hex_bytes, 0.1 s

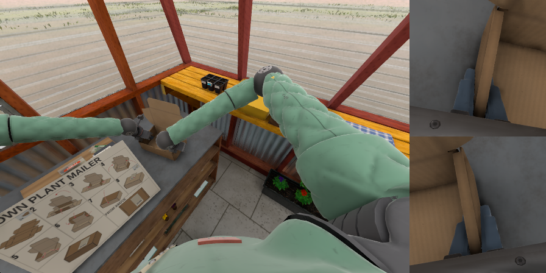R -139 657 514, 19 86 48, 93 0 -37, 9. L -349 656 594, 18 87 46, 93 1 -38, 10. Base. Head -13 47. Camera 1480, 0 74 68, 100 0 0

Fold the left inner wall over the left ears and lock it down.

800800800800800800FCA7F980180B800800800ED6800800800800800
